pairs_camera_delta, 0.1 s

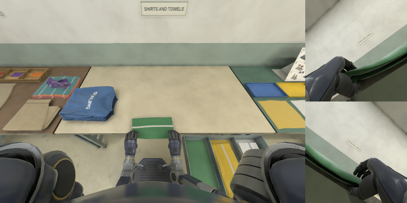R 120 230 711, -4 -46 89, -2 -89 -46, 32, tips 15 24 125, 21 72 125, 4 70 125, -13 71 121, -28 73 109. L -117 230 711, 4 -45 89, -2 89 45, 13, tips 16 -36 121, 21 -63 124, 4 -66 124, -12 -65 122, -28 -66 109. Base. Head 0 54. Camera 1520, 0 -58 -81

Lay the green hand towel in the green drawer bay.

R: position x=+0 y=-1 z=-3 rotation rx=-0.2 ry=-0.1 rz=+0.0 grip=-8 thumb thumb_x=+0 thumb_y=+4 thumb_z=+0 index index_x=+0 index_y=-4 index_z=+0 middle middle_x=+0 middle_y=-5 middle_z=+0 ring ring_x=+0 ring_y=-5 ring_z=+0 little little_x=+0 little_y=-5 little_z=+0 | L: position x=+0 y=+1 z=-3 rotation rx=-0.6 ry=+0.0 rz=+0.0 grip=-13 thumb thumb_x=+0 thumb_y=-6 thumb_z=-2 index index_x=+0 index_y=+5 index_z=-1 middle middle_x=+0 middle_y=+4 middle_z=+0 ring ring_x=+0 ring_y=+3 ring_z=+0 little little_x=+0 little_y=+2 little_z=+0 | base forward=+0 left=+0 turn_left=+0.0 | head pan=+0.1 tilt=+0.0
